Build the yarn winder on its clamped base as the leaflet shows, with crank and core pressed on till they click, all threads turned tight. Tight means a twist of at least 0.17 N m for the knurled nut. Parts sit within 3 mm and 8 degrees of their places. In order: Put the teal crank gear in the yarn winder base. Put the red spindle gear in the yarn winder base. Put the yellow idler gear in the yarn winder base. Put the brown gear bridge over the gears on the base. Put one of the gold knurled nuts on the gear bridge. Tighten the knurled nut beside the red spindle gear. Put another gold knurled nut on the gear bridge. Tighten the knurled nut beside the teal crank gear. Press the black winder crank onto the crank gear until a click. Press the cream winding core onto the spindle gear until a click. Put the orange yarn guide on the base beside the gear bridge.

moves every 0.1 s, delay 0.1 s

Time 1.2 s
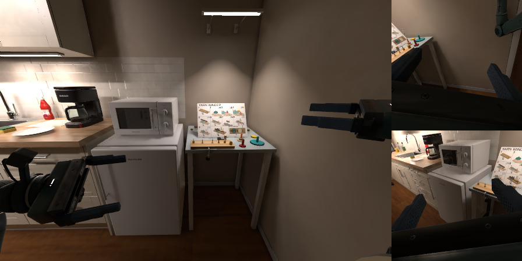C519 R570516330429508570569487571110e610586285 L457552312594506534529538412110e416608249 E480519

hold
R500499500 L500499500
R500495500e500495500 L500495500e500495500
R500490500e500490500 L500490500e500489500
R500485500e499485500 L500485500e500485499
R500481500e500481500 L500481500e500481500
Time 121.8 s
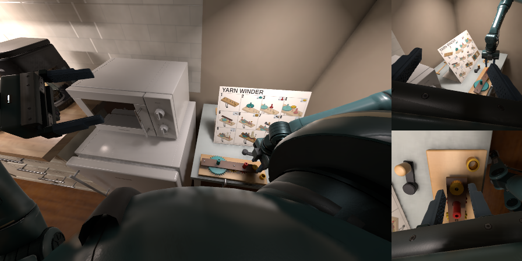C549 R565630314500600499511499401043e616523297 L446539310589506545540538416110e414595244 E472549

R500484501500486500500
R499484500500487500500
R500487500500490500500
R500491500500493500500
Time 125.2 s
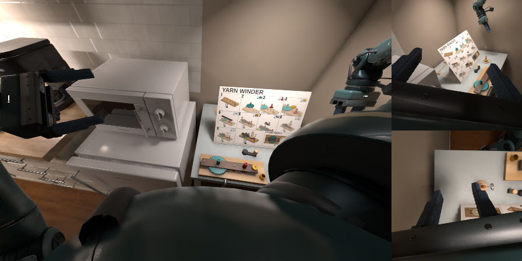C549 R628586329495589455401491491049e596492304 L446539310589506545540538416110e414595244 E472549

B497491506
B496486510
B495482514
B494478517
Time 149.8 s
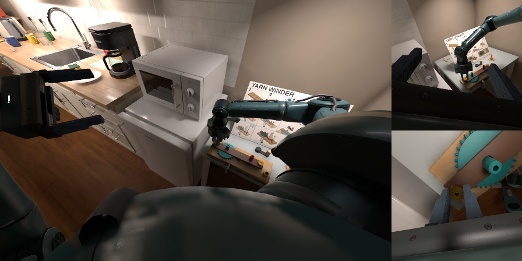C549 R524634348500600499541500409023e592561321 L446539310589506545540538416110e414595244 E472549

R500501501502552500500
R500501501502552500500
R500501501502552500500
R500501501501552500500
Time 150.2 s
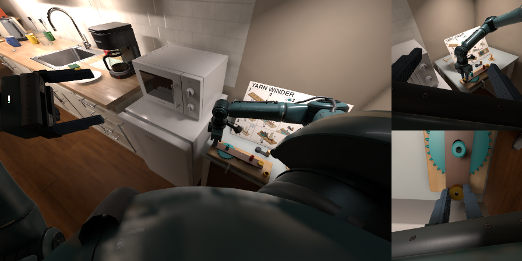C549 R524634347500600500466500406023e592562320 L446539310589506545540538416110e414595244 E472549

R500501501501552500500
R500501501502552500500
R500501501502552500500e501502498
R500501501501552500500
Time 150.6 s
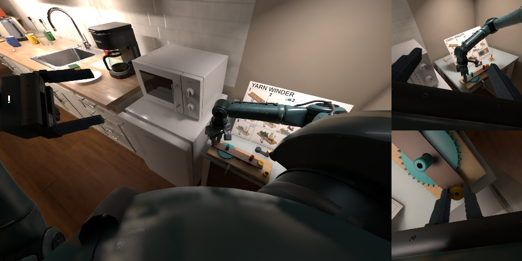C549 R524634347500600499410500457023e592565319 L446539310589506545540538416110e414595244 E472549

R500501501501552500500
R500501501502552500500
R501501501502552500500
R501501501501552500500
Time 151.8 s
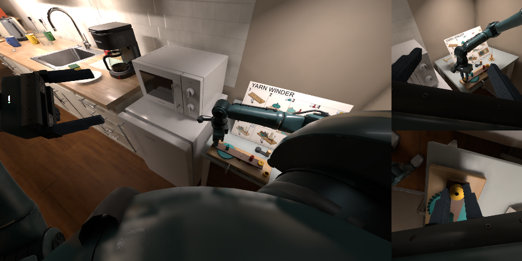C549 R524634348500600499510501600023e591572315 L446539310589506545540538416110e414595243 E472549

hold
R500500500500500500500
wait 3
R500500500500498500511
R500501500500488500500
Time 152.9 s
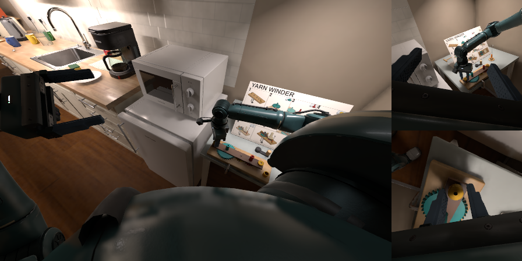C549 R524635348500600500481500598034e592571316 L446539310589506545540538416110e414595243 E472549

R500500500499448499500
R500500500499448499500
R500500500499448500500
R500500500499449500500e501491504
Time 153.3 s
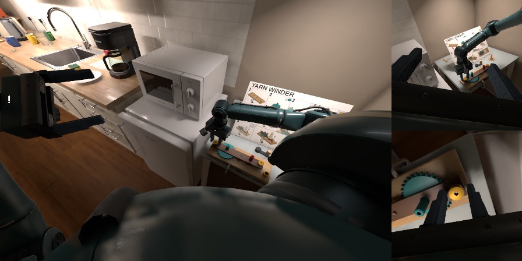C549 R524635348500600500418500557034e592569317 L446539310589506545540538416110e414595243 E472549

R500500500499448500500
R500500500499448500500
R500500500499448500500
R500499500499449500500
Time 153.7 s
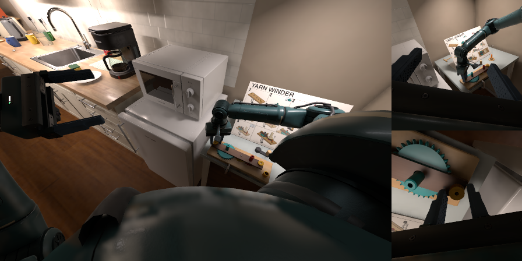C549 R524635348500600500401500484034e592566318 L446539310589506545540538416110e414595243 E472549

R500500500500449500500
R500500500500448499500
R500500500499448499500
R500500500499448500500
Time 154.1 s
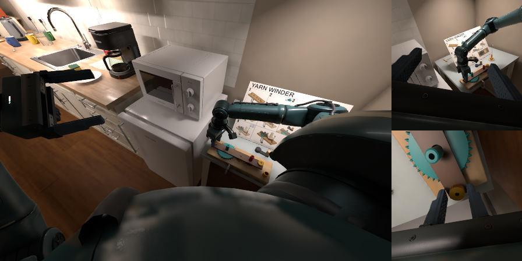C549 R524635348500600500440500420034e592564319 L446539310589506545540538416110e414596243 E472549

R500500500499449500500
R500500501499449500500
R500500500499448499500e499493504
R500500500500448499500
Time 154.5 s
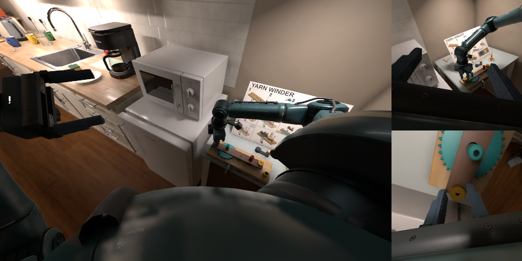C549 R524635348500600500513500401034e592563320 L446539310589506545540538416110e414595243 E472549

R500500500500448500500
R500500500499448500500
R500500500499449499500
R500500501499449499500
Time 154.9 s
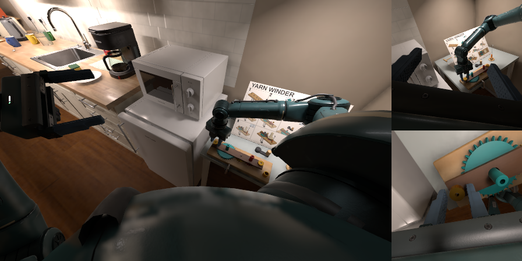C549 R524635348500600500579500439034e592560321 L446539310589506545540538416110e414595243 E472549

R500500500499449500500
R500500500499448500500
R500499500499448500500
R500500500499448500500
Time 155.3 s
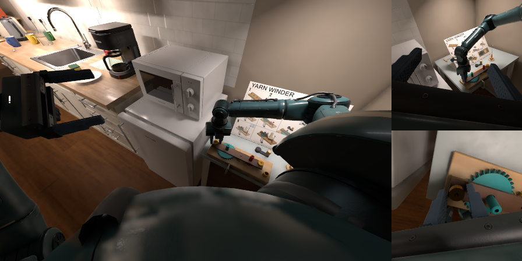C549 R524635348500600500599500511034e591559322 L446539310589506545540538416110e414595243 E472549

R501500500499450500500
R501500500500459500500e500495502
R500500500500471500485
R499500500500486500500
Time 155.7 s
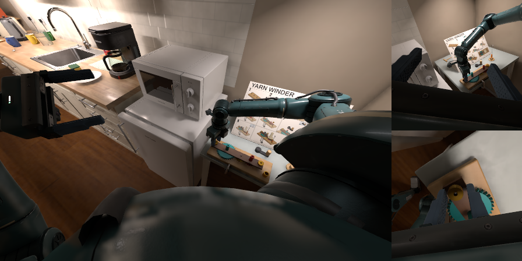C549 R524635348500600500568500573034e592557322 L446539310589506545540538416110e414595243 E472549

R500500500500499500500
R501500501500511500500
R501500501500521500500
R501500501501535500493
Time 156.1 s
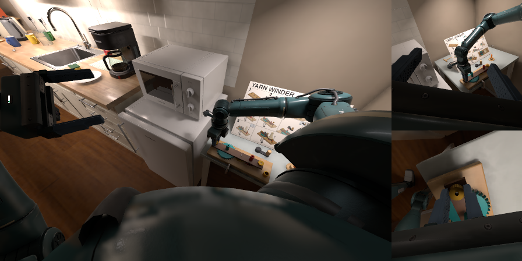C549 R524634347499600500563501577024e592557322 L446539310589506545540538416110e414595243 E472549

R501500501501546500500
R501500501501552500504
R501500501501552499500
R501500501501552499500e499501500
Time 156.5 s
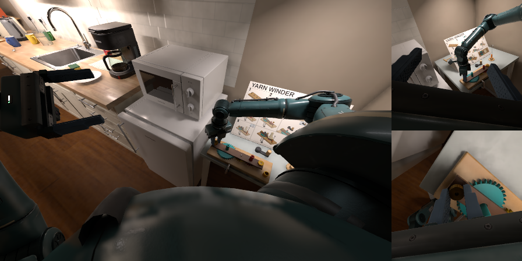C549 R524634347499600500596501527024e592558322 L446539310589506545540538416110e414595243 E472549

R501500501501552500500
R501500501501552500500
R501500501501552500500
R501500501501552500500
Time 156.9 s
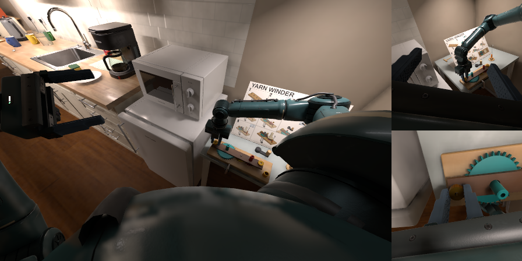C549 R524635347499600499588500452024e592560321 L446539310589506545540538416110e414595243 E472549

R501500501501552500500
R500500501501552500500
R500500501501552499500
R500500501501552500500e499502500
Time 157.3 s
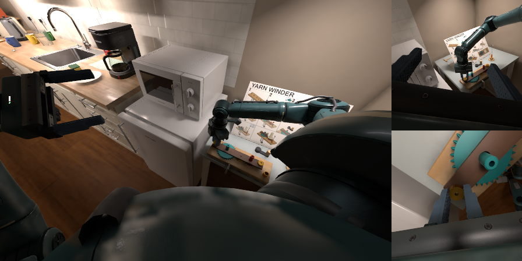C549 R524635347499600499529500404024e592562320 L446539310589506545540538416110e414595243 E472549

R500501501502552500500
R500501501502552500500
R500501501501551500500
R500501501501552500500
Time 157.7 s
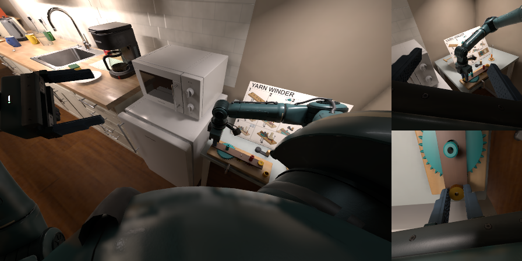C549 R524635347500600500453500411024e592563320 L446539310589506545540538416110e414595243 E472549

R500501501502552500500
R500501501502551500500
R500501501501552500500e500502499
R501501501501552500500
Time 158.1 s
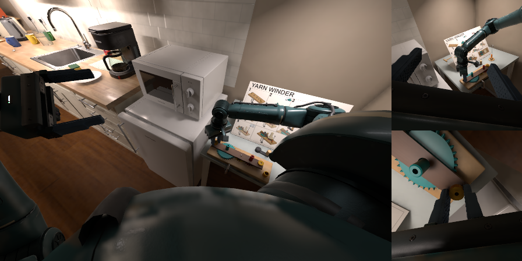C549 R524635347500600500405500469024e592566318 L446539310589506545540538416110e414595243 E472549

R501501501501551500500
R500501500501551500500
R500501500501552500504
R500501500501552500500
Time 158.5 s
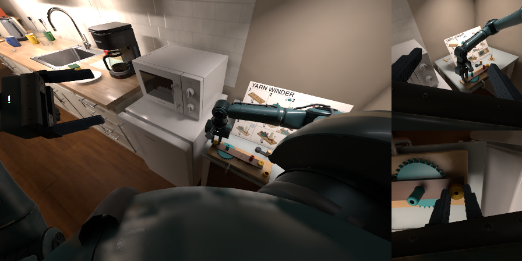C549 R524635348500600500410500544023e592568317 L446539310589506545540538416110e414595243 E472549

R500501500501551500500
R499501500502552501500
R499501500502550501500e500504497
R499501500501541500500
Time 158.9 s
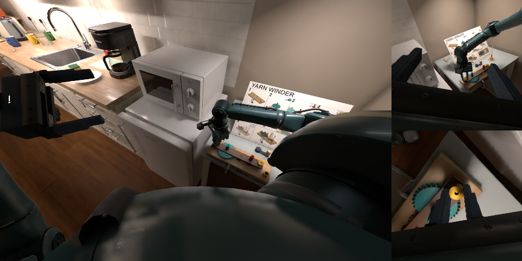C549 R524635348500600500467500594023e592571316 L446539310589506545540538416110e414595243 E472549

R499501500501530500500
R499501501501516501500
hold
hold
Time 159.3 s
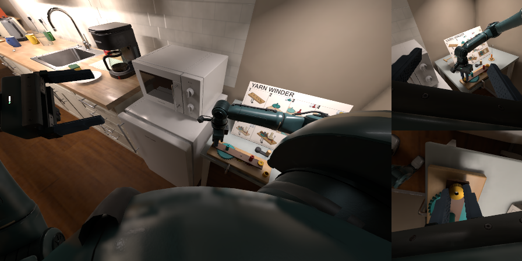C549 R524635348500600500512500599023e591572315 L446539310589506545540538416110e414595243 E472549

R500500500500500500500
hold
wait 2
R499500501500489500511
R499501501500476500500
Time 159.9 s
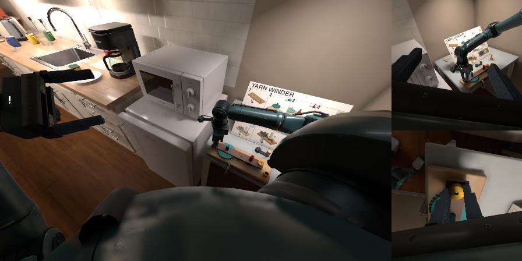C549 R525635348500600500513500599023e591572315 L446539310589506545540538416110e414595243 E472549

R499500500500463500500
R500500500499454500500
R500500500499449500500
R500500500499449500500
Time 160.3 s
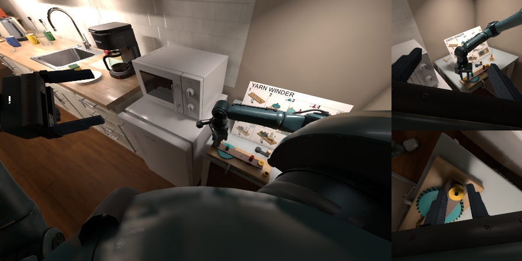C549 R524635348500600500463500593034e591571316 L446539310589506545540538416110e414595243 E472549

R500500500499449500500
R501500500499448499500
R501499500499448499500e501491504
R500500500499448500500
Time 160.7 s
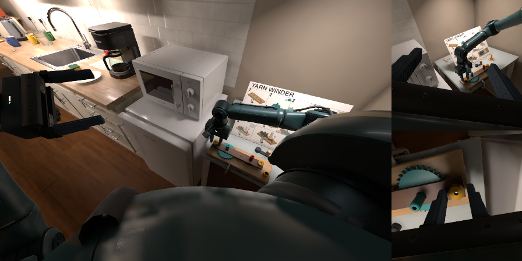C549 R524635348500600500409500541034e592568317 L446539310589506545540538416110e414595243 E472549

R499500500499449500500
R500500500499449500500
R500499500499448500500
R500500500499448500500
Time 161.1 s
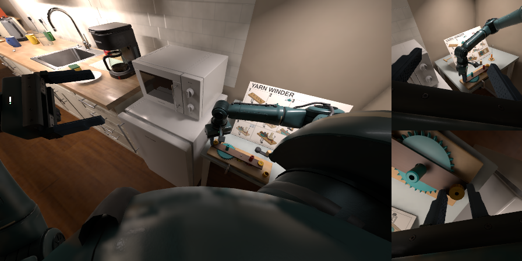C549 R524635348500600500406500466034e592566318 L446539310589506545540538416110e414596243 E472549

R500500500499448500500
R500500500500449499500
R500499501500449500500
R500500500499448500500
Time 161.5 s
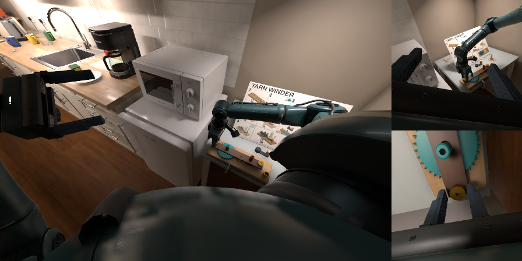C549 R524635348500600500457500410034e592564319 L446539310589506545540538416110e414596243 E472549

R500500500499448499500e500493504
R500500500499448499500
R500500500499448500500
R500500500499449500500
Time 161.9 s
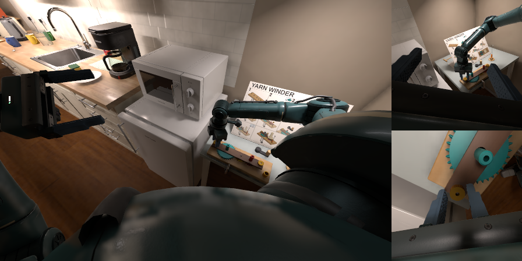C549 R524635348500600500533500405034e592561320 L446539310589506545540538416110e414595243 E472549

R500500500499448500500
R500500500499448500500
R500500501500448500500
R500499500500448500500
